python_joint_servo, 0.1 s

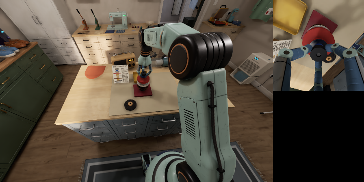R joints -9 31 72 -1 71 -169, 572 90 218, 0 0 -100, -100 3 0, 33, tips 0 -24 147, 22 12 147, -21 12 146. Torso joints 300. Base. Head -6 51. Camera 47 202 667, 62 -7 -78, -11 -99 0
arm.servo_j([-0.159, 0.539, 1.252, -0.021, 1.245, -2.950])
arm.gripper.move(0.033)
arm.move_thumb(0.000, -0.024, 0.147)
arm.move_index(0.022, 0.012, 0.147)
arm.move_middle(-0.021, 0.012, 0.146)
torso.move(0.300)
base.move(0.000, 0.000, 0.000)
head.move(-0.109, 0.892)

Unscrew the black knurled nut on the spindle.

arm.servo_j([-0.159, 0.540, 1.249, -0.021, 1.248, -2.924])
arm.gripper.move(0.020)
arm.move_thumb(0.000, -0.023, 0.147)
arm.move_index(0.021, 0.012, 0.147)
arm.move_middle(-0.021, 0.013, 0.146)
